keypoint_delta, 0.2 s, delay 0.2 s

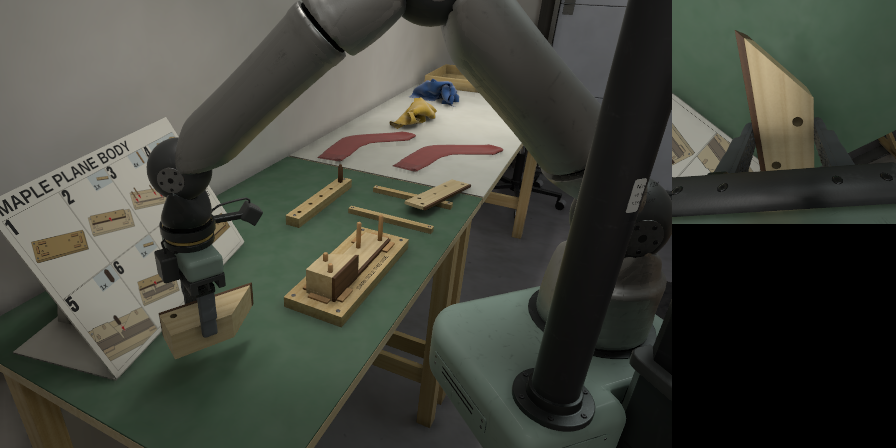R -190 465 590, 0 100 0, 55 0 -84, 58. Camera 1365, 0 47 88, 100 -1 0

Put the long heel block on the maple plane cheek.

R546476555535500503465500499
